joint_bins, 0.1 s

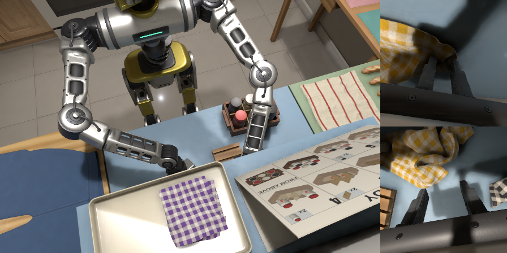R joints 89 14 -117 78 -110 43 -126, 565 -14 910, 43 20 -88, 42 -91 0, 54. L joints 74 21 -107 50 80 -40 -154, 640 181 836, 41 -9 -91, 21 98 0, 24. Torso joints 484. Base. Camera 713 -22 1849, -38 7 -92, 28 96 -4

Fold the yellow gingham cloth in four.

128 128 128 128 128 128 128 125 128 128 128 128 128 128 128 56 128 128 128 128
